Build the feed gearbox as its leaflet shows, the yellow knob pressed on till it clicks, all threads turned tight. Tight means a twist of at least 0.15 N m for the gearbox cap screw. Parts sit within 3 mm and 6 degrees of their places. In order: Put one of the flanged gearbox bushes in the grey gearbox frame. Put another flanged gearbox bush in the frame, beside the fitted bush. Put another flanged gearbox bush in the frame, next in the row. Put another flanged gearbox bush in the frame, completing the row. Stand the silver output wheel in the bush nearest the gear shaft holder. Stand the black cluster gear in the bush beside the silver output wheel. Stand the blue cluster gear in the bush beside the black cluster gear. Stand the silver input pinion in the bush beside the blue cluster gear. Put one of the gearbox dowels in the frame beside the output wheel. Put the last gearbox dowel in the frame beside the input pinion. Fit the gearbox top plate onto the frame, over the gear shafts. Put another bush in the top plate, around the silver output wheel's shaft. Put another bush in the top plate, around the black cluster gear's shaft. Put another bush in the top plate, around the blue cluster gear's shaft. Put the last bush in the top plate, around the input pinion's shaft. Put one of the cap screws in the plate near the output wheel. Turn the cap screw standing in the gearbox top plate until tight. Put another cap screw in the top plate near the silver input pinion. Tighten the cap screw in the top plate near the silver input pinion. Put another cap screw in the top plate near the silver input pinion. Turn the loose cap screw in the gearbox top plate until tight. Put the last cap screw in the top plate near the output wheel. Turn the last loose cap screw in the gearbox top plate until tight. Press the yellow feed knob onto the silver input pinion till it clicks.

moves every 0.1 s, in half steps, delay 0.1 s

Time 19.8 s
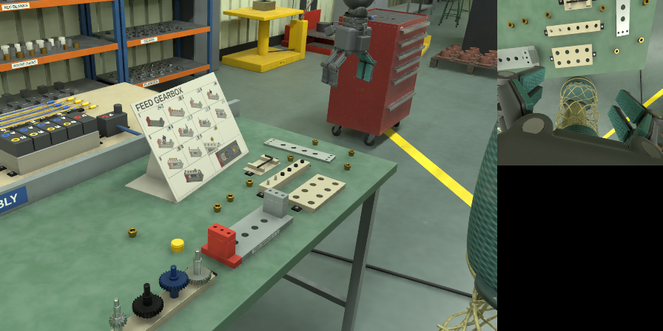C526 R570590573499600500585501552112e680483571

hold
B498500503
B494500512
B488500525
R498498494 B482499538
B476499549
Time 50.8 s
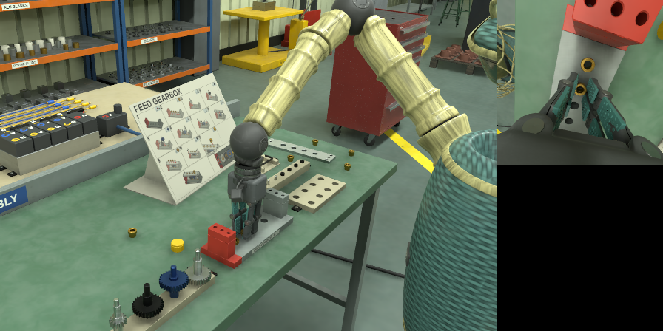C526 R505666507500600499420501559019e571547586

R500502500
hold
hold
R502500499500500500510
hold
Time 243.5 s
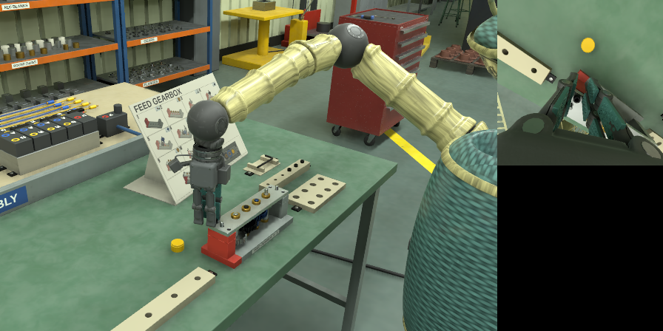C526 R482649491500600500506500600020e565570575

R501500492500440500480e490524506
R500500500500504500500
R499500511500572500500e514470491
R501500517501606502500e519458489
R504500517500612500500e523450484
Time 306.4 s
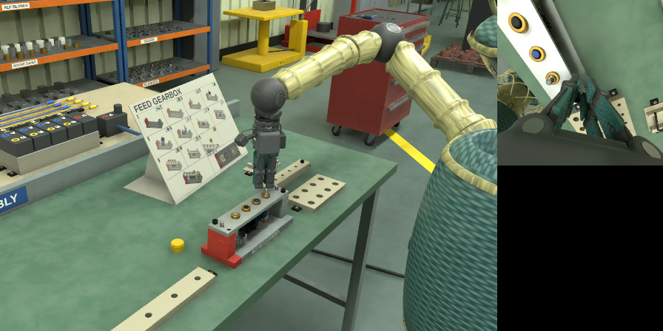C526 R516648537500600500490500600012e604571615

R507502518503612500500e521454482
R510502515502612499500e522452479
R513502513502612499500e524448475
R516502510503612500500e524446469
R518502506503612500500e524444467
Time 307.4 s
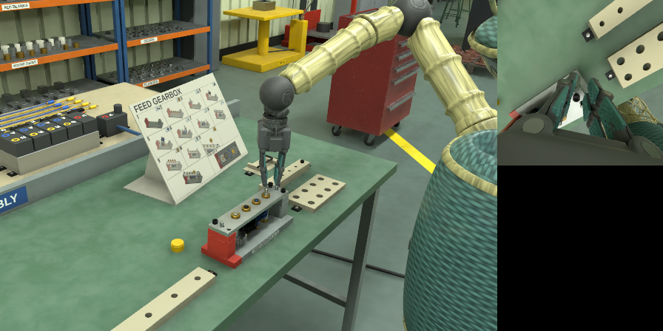C526 R520648542500600500598500522020e614552607

R481500493499390498500e473556533
R484500487500388500500e473554527
R487500485500388500500e474550522
R492500484500388500500e475550521
R495500481500388500500e476546518
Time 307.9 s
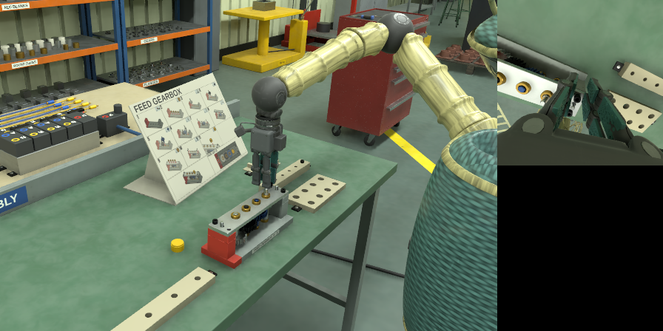C526 R516648539500600500529500596020e607566614

R497500481500396500500e480540514
R501500486500420500500e486530509
R502500493500464500480
R501500504500532500500e505488496
R499500514500588500500e514466488
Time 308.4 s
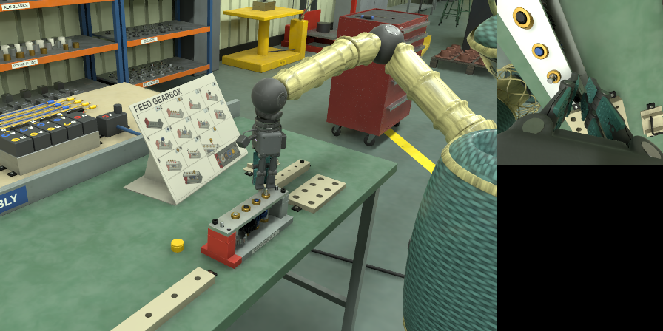C526 R516648536500600500477500597011e604572616

R503502519500610500500e520456483
R507502518500614500500e523454481
R510502515502614499500e523452478
R513502513502612499500e524448475
R516502510503612500500e522446471
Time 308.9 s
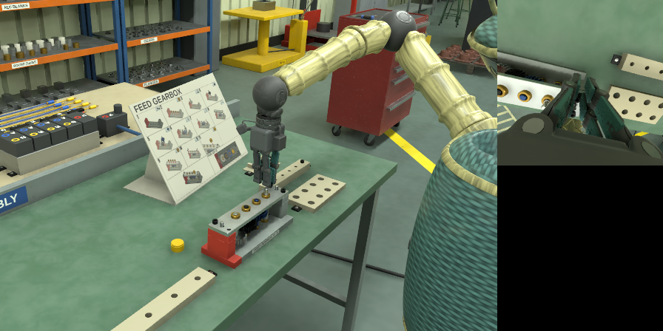C526 R518648541500600499571500571011e609562612

R518502506503610500500e523444468
R515502503502590499500e518454469
R510502499502560499510e511468475
R500502497502496499509e497502500
R489504496502428499500e482536525
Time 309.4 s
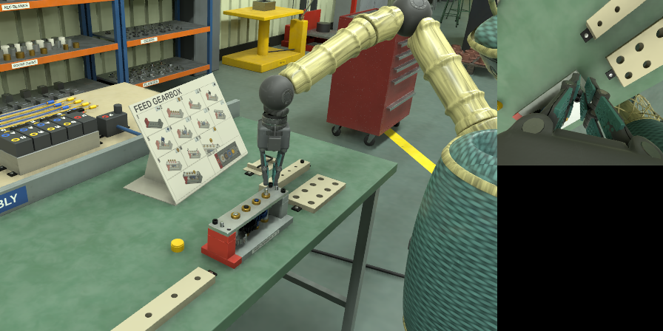C526 R521648542500600500600500508020e615550606

R482502497499394498500e476552533
R482500494499388498500e476554531
R486498486500388500500e475552526
R489500483500388500500e474550522
R490500482500388500500e477546519
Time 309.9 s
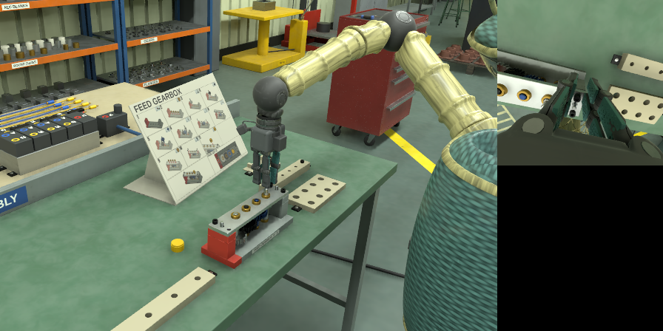C526 R517648540500600500554500584020e609562612

R495500481500388500500e477546516
R499500483500402500500e480540514
R503502487500428500500e486528509
R502502496500476500480e497508503
R499500508500546500500e508482494
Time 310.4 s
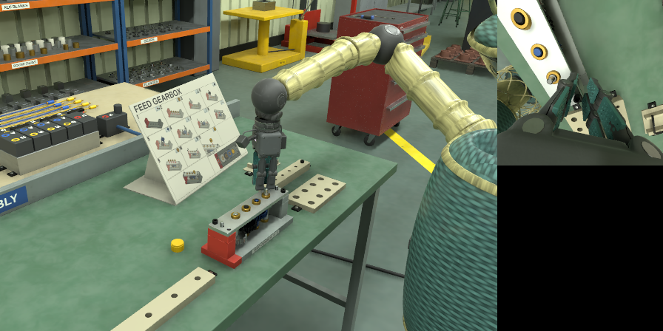C526 R516648536500600500473500596020e604573616

R500498516500594500500e515464487
R501498517500610500500e520456483
R506498516500614500500e523452481
R510498515500614500500e526450478
R513498513503612500500e525448474
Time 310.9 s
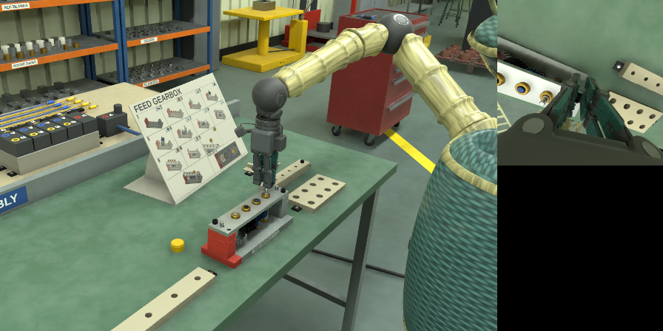C526 R517648541500600499567501575012e610561612

R516498510503610500500e522446471
R518498506502606499500e523446468
R515498503502584499500e517456470
R511498501500556500500e512470480
R506498501500528500500e505484491
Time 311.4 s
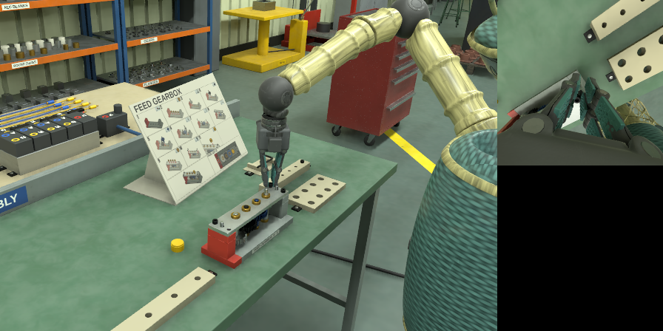C526 R521648542499600500600501504012e614551606

hold
hold
R497498500500480500510
R494498499500456500508
R487498497500426497500e482540525
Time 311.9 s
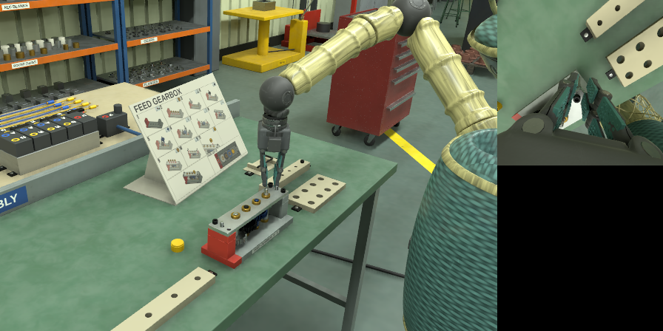C526 R521648542499600500599501511020e615550606

R482500494500402497500e476556533
R482502491500390500500e477556532
R487502487500388500500e475552526
R489500483500388500500e474550522
R490500482499388498500e476548518
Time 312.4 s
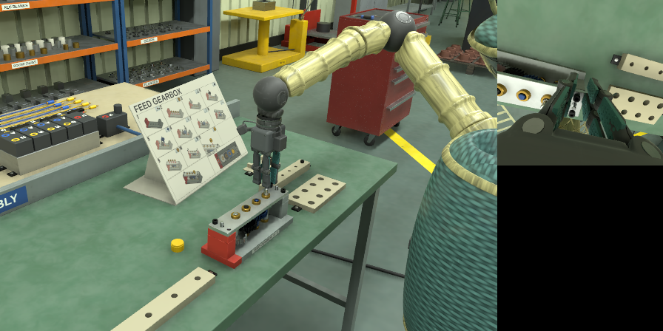C526 R517648540500600500553500585020e609562612

R495500481499388498500e477546516
R499500480500390500480e479542515
R502500490500446500500e491520508
R499502506500536500500e507486496
R502500514500596500500e518462487
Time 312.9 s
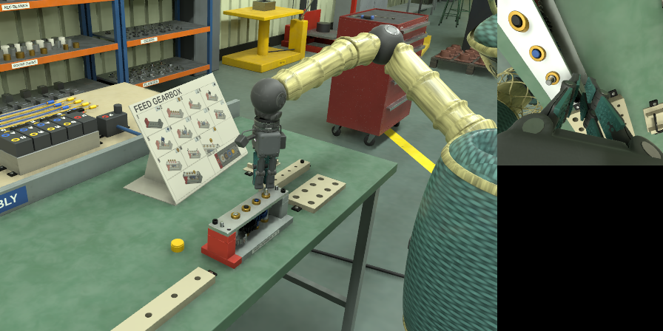C526 R516648537500600500491500600012e604571616

R504500517501614502500e523454484
R508500516501614502500e526452481
R513500515500614500500e526450478
R515500511502614499500e524448475
R518500509502612499500e522446471
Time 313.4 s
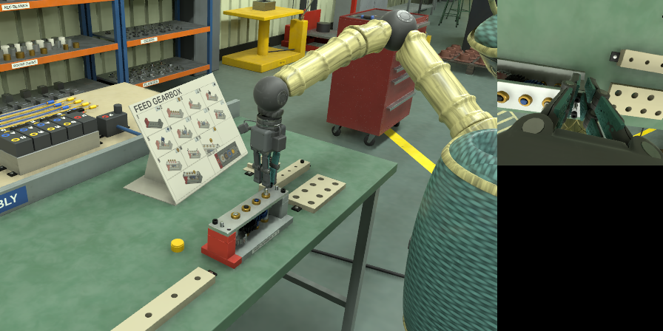C526 R518648541500600500577501564012e610561612

R517502504500604500500e523448468
R514502501502580499500e515458472
R507502499502536499510
R495502497500468500508
R485500494499412498500e479544528
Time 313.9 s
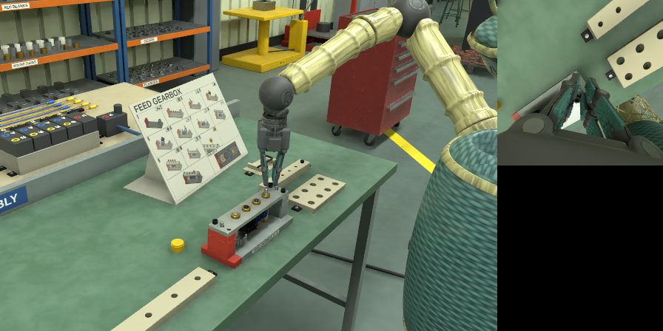C526 R521648542500600500600500507017e615550606

R481500493499390498500e473558533
R482502491500388500500e475556529
R488500486500388500500e475552523
R490498482500388500500e474548519
R493500482500388500500e476546518
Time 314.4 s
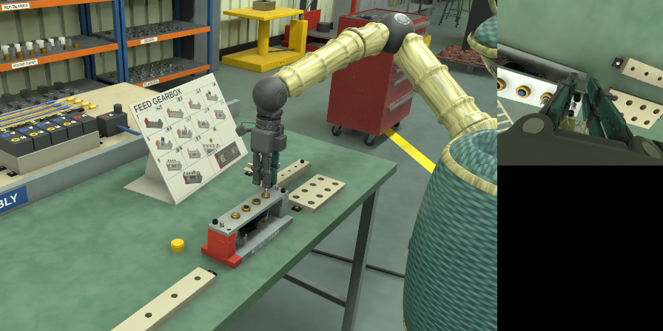C526 R517648539500600500547500589020e609564613

R496500483500390500500e477544516
R500500484500410500500e483534511
R501502489500440500480e490522506
R500500500500504500500e502498499
R499500511500572500500e511474491
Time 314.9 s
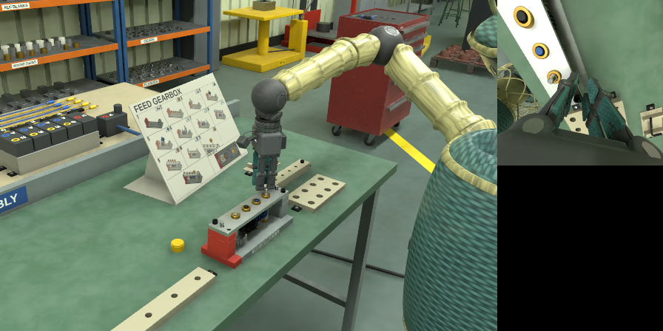C526 R516648536500600500478500597012e604573616

R501500517500606500500e520460486
R505500519500614500500e523454484
R508500516502614499500e523452481
R513500513503612500500e523448478
R516500510503612500500e525446474
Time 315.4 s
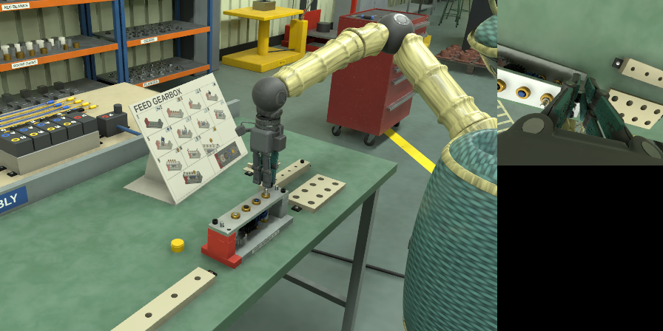C526 R517648541500600499565500576011e609564613

R516500507502610499500e524446469
R517500504502598499500e520450471
R514500501502574499500e515460474
R506500498500528500510
R495500497500460500508e492520512
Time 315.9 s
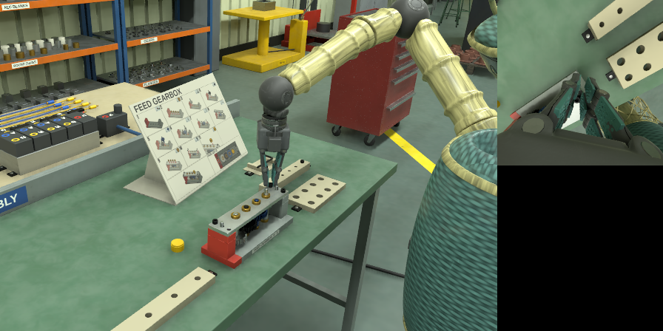C526 R521648542500600500600500502012e615551606

R485502497500408497500e476548528
R479502494500390497500e472556532
R483500489500388500500e473552527
R487498485500388500500e475548523
R490500485500388500500e476548518
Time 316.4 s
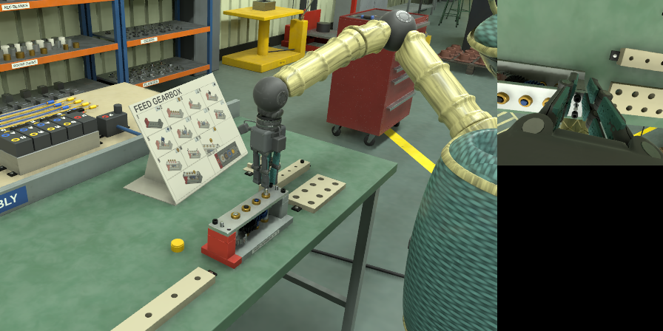C526 R517648540500600500554500584019e608564613

R493502482500388500500e477546516
R497500481500390500500e479544515
R500500484500412500500e483534511
R502502490499446498481e491520505
R501500502500512500500e503494497
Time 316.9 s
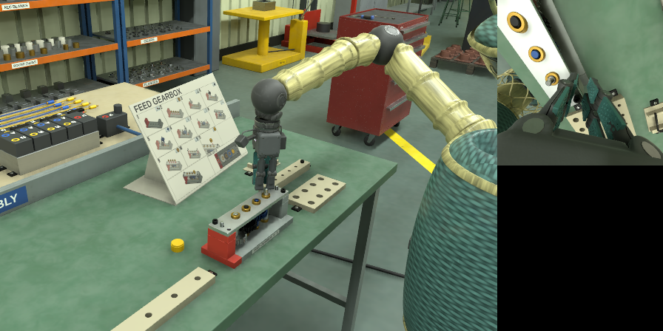C526 R516648536500600500472500596015e604574617

R500500513500576500500e512472490
R501500517500606500500e520460486
R504500517500614500500e521454482
R510500515503614500500e523452481
R513500513503612500500e523450478
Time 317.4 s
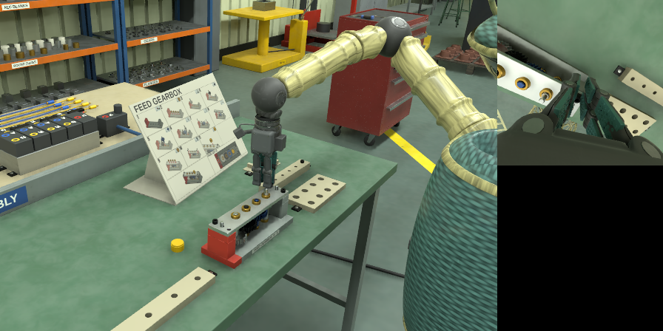C526 R517648540500600500558500581012e609564613

R516500510502610499500e524448475
R516500507500608500500e522446471
R517500504502594499500e520452471
R513500500502570499500e514464476
R509500498502544499500
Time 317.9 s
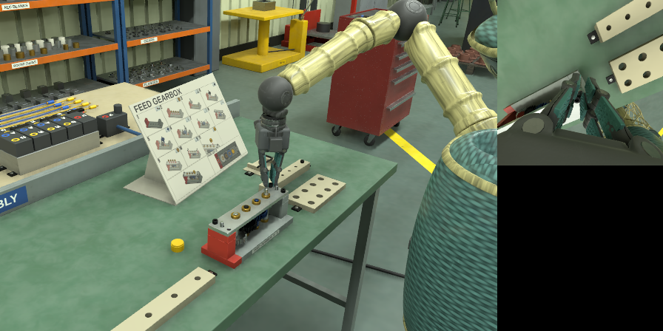C526 R521648542499600500600501505012e615552607

R504500499500520500500
hold
hold
R497500500499480498510
R493500498499456498508e489524517
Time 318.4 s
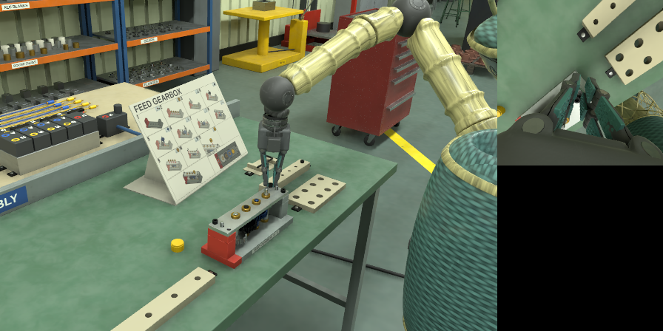C526 R521648542500600500600500497012e615550605

R489500496500428500500e482540525
R483500496500404500500e478550529
R482500491500392500500e475554526
R484500487500390500500e475550523
R489500483500388500500e475548521
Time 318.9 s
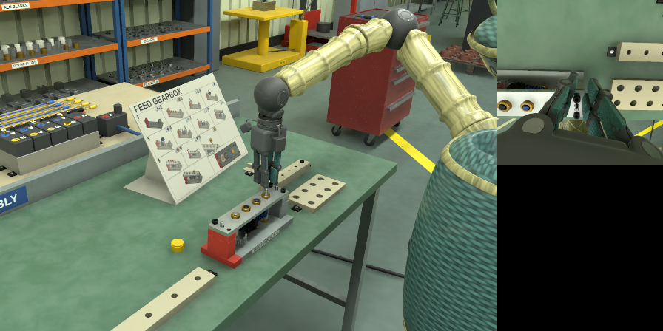C526 R518649541500600500571500570020e610560612

R492500484500388500500e476546518
R495500481500388500500e477546516
R499500480499388498500e479544515
R501500489500438500480e488524507
R501500504500528500500e505488496
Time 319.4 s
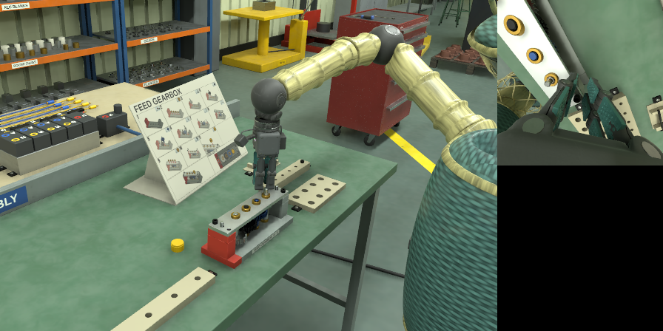C526 R516649536500600500478500598020e604573616

R502500514500592500500e515464487
R504500517500612500500e521458485
R507500518500614500500e523454481
R512500514502612499500e525450479
R515500511503612500500e524448475
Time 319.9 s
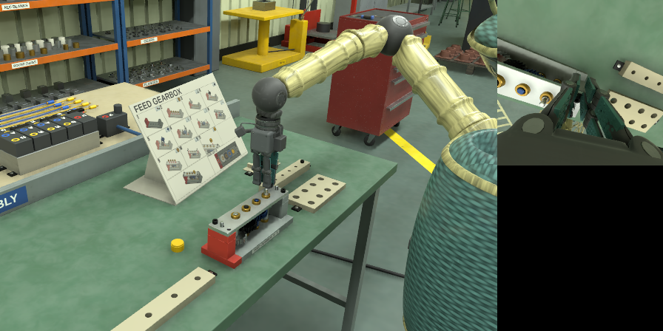C526 R517649540500600499560501580012e608565614

R518500509502610499500e524448472
R518500506502602499500e521448469
R514500501502580499500e514458473
R510500499502548499510e506474482
R497500497502484499507e494508505
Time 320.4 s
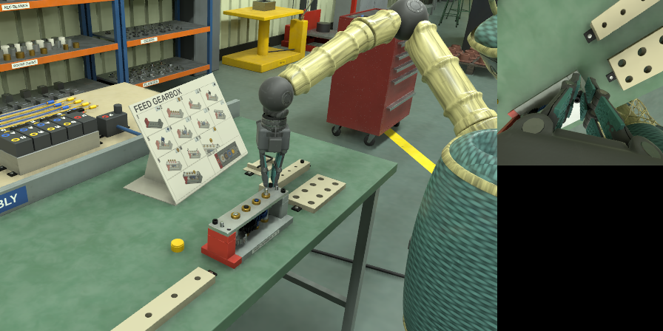C526 R521649542500600500600500502018e615551607

R486498496500424500500
R482500497499398498500e478552529
R484500493499392498500e473554527
R487500487500390500500e472552523
R489500483500390500500e474548519
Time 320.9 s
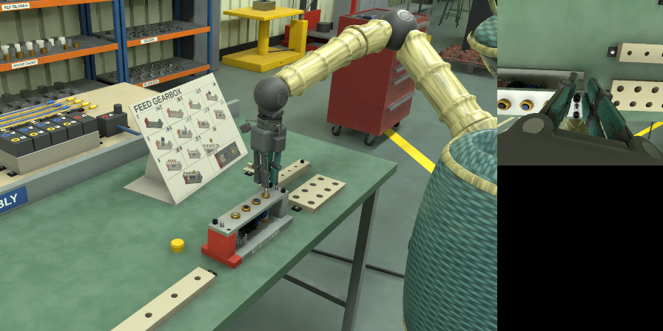C526 R518649541500600500570500571019e610561612

R493500482500388500500e477546516
R495500481500388500500e477544514
R499500483500402500500e482538513
R500500487500426500500e486528509
R501500494500476500481e494508502
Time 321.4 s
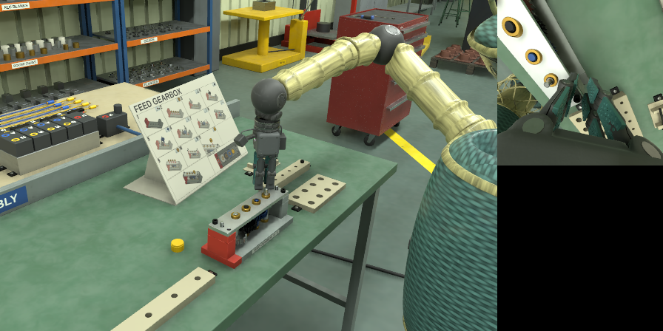C526 R516648536500600500480500598019e604573616

R501502507500546500500e506484495
R500500516500594500500e517464489
R504500517500612500500e521458485
R507500518500614500500e524454482
R512500514502612499500e525450479
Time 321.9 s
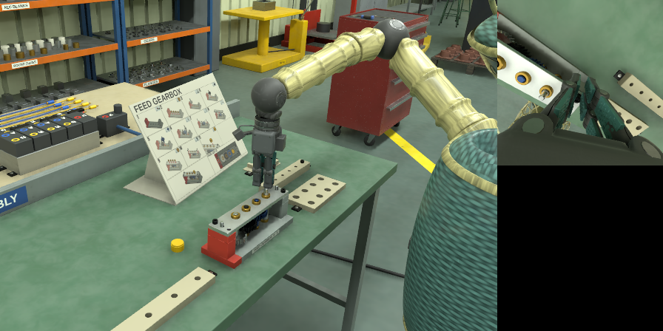C526 R516649539500600499540501592011e607568615

R515500511503612500500e523450478
R518500509502610499500e522448474
R518500506502604499500e521448469
R514500501502584499500e517458473
R510500499502552499510
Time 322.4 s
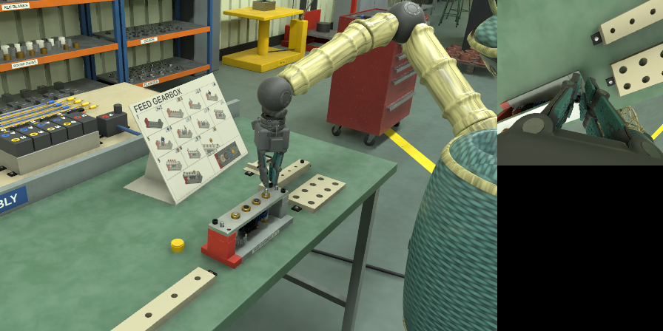C526 R520649542499600500599501515011e613555609

R499500498500490500508
R489500496500428500500e482536523
R483502496500398497500e474554532
R482502491500392497500e472554526
R486500486500392500500e474550522
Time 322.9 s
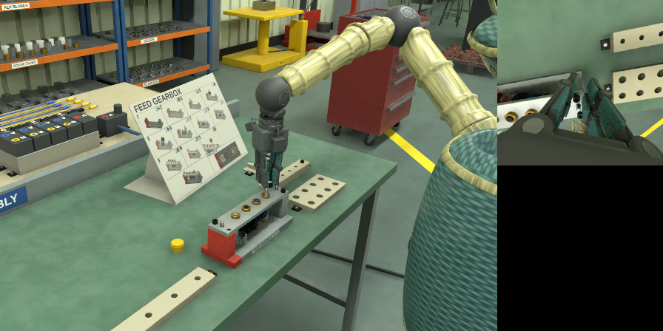C526 R518649542500600500584500554019e612558611

R487498485500390500500e475548521
R492500484500388500500e476546518
R495502481499388498500e479544515
R499500483499398498500e482538513
R500500487500424500500e486528509
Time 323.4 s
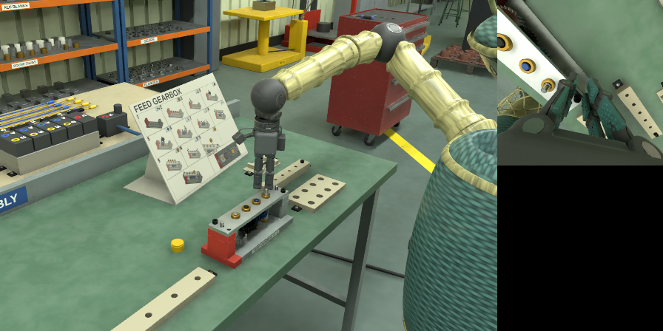C526 R516649537501600500488500599019e604573616

R501500494500470500481e495510504
R499500506500540500500e507486496
R500498516501592502500e517466489
R504500517501610502500e523458486
R507500518500612500500e523454484
